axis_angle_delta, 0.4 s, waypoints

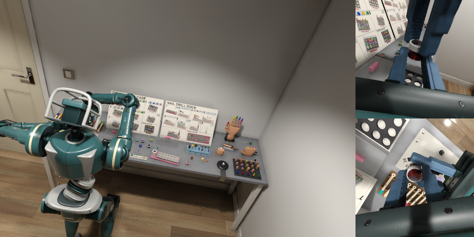R 374 66 219, 0 0 -100, -76 65 0, 25. L 375 66 188, 24 -97 1, -97 -24 1, 23. Base. Camera -845 -467 1369, 78 -3 -63, 9 -98 16

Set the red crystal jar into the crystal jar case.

right position: 0.1 0.0 0.1; rotation: -0.14 -0.30 -0.95 0.5; gripper: 0.0
left position: 0.0 0.0 -0.1; rotation: -0.01 -0.01 1.00 0.5; gripper: 4.4
base: 0.0 0.0 0.0
